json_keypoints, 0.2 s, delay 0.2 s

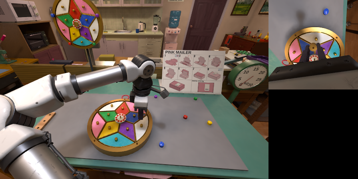R 596 0 974, 0 0 -100, -100 3 0, 24. Base. Head 4 35. Camera 258 6 1341, 82 6 -57, 7 -100 0
{"arm": {"points": [595.7, 0.9, 1093.8, 617.9, -0.3, 973.9, 573.7, 1.0, 973.8]}, "base": [0.0, 0.0, 0.000], "head": [0.069, 0.610]}

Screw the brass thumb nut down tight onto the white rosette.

{"arm": {"points": [613.5, 88.7, 1088.0, 632.8, 93.3, 968.0, 594.5, 84.6, 967.9]}}
